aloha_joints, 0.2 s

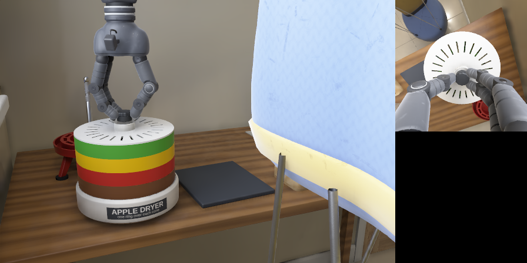R joints 98 6 -101 105 -78 4 135, 620 164 219, 0 0 -100, 58 81 1, 21, tips 0 -22 176, 15 20 178, -15 22 178. Torso joints 768. Base. Camera -141 389 400, 85 -44 -28, -46 -89 0
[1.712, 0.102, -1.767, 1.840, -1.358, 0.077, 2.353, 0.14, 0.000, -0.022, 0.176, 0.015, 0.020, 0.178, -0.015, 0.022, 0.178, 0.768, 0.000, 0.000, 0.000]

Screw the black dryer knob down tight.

[1.718, 0.096, -1.776, 1.841, -1.351, 0.072, 2.720, 0.04, 0.000, -0.008, 0.171, 0.015, 0.012, 0.175, -0.015, 0.011, 0.175, 0.768, 0.000, 0.000, 0.000]
